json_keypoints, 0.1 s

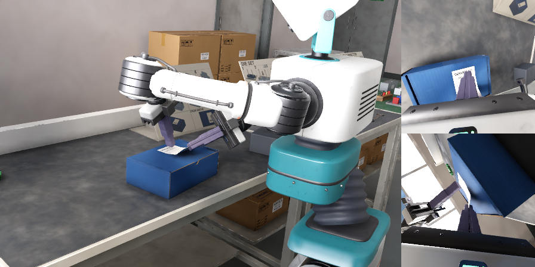R 408 46 915, 34 89 -29, -66 1 -75, 0. L 491 50 906, -1 -42 -91, -1 -91 42, 0. Base. Camera -281 1076 1350, 52 -80 -30, -83 -56 7
{"right": {"points": [367.1, -61.4, 949.5, 414.9, 45.6, 922.1, 401.6, 45.8, 907.0]}, "left": {"points": [492.1, 100.7, 1015.3, 490.6, 41.2, 910.6, 490.9, 59.4, 902.2]}, "base": [0.0, 0.0, 0.000]}

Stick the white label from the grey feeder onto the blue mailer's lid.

{"right": {"points": [365.8, -61.4, 946.6, 413.5, 45.7, 919.0, 400.2, 45.9, 904.0]}, "left": {"points": [491.8, 99.4, 1002.2, 490.4, 39.8, 897.6, 490.7, 58.0, 889.2]}}
